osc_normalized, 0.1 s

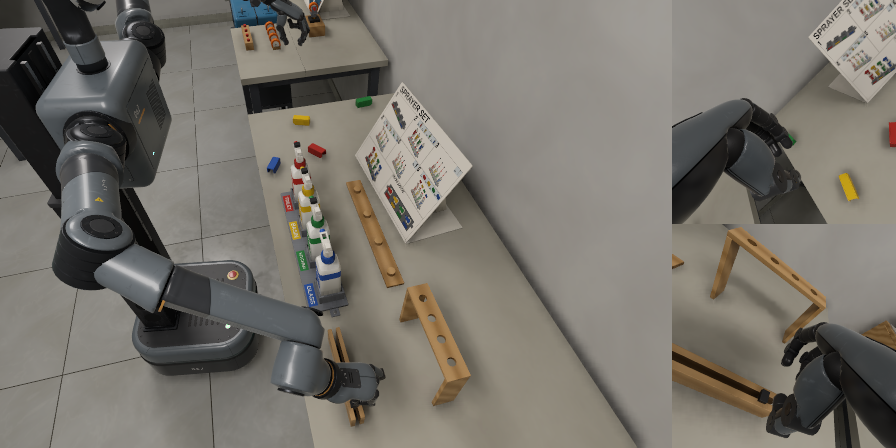R 565 -603 880, -1 1 -100, 100 4 -1, 21, tips 17 20 108, 26 72 109, 6 44 75, -13 41 66. L 474 469 1084, -1 1 -100, -100 0 1, 28, tips 17 -24 123, 26 -69 124, 6 -69 124, -13 -40 67. Base. Camera 505 -873 1720, 5 64 -76, 100 -8 0

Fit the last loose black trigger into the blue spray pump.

[0.000, -0.007, -0.069, 0.000, 0.000, 0.000, 0.57, 0.000, 0.000, 0.000, 0.000, 0.000, 0.000, 0.000, 0.000, 0.000, 0.000, 0.000, 0.000, 0.000, 0.000, 0.000, 0.000, 0.000, 0.000, 0.41, 0.000, 0.000, 0.000, 0.000, 0.000, 0.000, 0.000, 0.000, 0.000, 0.000, 0.000, 0.000, 0.000, 0.000, 0.000]
